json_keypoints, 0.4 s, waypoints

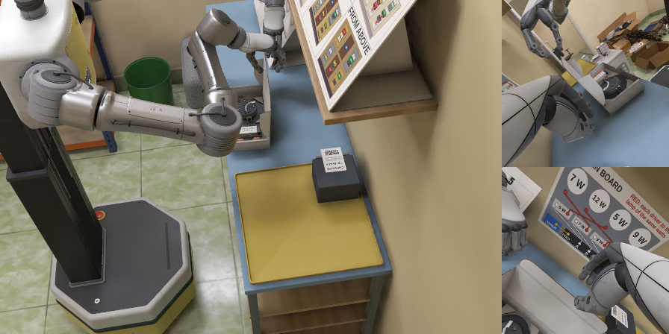R 630 62 1037, 17 -1 -99, 98 6 17, 29, tips 15 28 134, 25 73 135, 6 73 135, -11 74 131. L 671 268 916, -3 -20 -98, 19 96 -21, 5, tips 17 -40 134, 25 -61 135, 6 -62 135, -11 -62 131. Base. Camera 455 -1254 2170, 5 64 -77, 99 -15 -6
{"right": {"points": [610.2, 63.1, 1154.9, 606.1, 60.1, 1032.5, 654.5, 63.2, 1040.7], "thumb": [14.8, 27.9, 134.0], "index": [25.0, 73.2, 135.4], "middle": [6.4, 73.3, 135.2], "ring": [-11.4, 74.3, 131.3]}, "left": {"points": [674.9, 293.0, 1033.8, 673.2, 280.5, 913.8, 668.3, 256.4, 919.0], "thumb": [16.8, -40.1, 134.2], "index": [25.2, -61.2, 135.1], "middle": [6.3, -61.5, 135.1], "ring": [-11.0, -62.1, 131.4]}, "base": [0.0, 0.0, 0.000]}

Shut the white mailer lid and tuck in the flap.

{"right": {"points": [605.6, 64.2, 1137.8, 604.9, 60.7, 1015.6, 650.2, 63.5, 1024.0], "thumb": [14.8, 29.9, 134.0], "index": [25.0, 71.2, 135.4], "middle": [6.4, 71.8, 135.2], "ring": [-11.4, 71.3, 131.3]}, "left": {"points": [674.9, 292.9, 1033.7, 673.2, 280.4, 913.7, 668.3, 256.4, 918.9], "thumb": [17.1, -39.7, 134.3], "index": [24.7, -60.5, 135.2], "middle": [6.3, -60.7, 135.4], "ring": [-11.0, -62.4, 131.4]}, "base": [0.0, -0.2, 0.000]}
